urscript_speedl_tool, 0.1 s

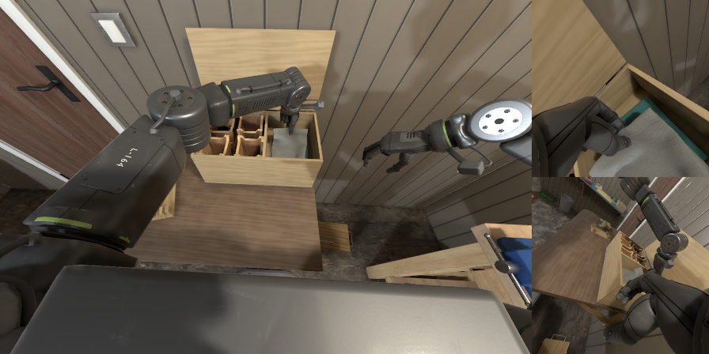R 290 370 269, -1 100 0, -89 -1 46, 43, tips 12 12 104, 19 67 105, 5 67 106, -8 33 56, -18 33 50. L 91 457 491, -3 97 -25, -12 -25 -96, 0, tips 12 -30 105, 19 -42 105, 2 -41 105, -8 -36 47, -18 -35 42. Base. Head 3 57. Camera 612, 0 84 54, 100 0 0

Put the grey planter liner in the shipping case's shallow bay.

speedl(in_tool([0.000, 0.000, 0.000, 0.00, 0.00, 0.00]), a=5) # right
rq_move(120) # right
set_thumb([0.000, 0.000, 0.000]) # right
set_index([0.000, 0.000, 0.000]) # right
set_middle([0.000, 0.000, 0.000]) # right
set_ring([0.000, 0.000, 0.000]) # right
set_little([0.000, 0.000, 0.000]) # right
speedl(in_tool([-0.001, -0.038, 0.036, 0.00, 0.00, 0.00]), a=5) # left
rq_move(255) # left
set_thumb([0.000, 0.000, 0.000]) # left
set_index([0.000, 0.000, 0.000]) # left
set_middle([0.000, 0.000, 0.000]) # left
set_ring([0.000, 0.000, 0.000]) # left
set_little([0.000, 0.000, 0.000]) # left
set_base([0.000, 0.000, 0.00])
set_head([0.00, 0.00])
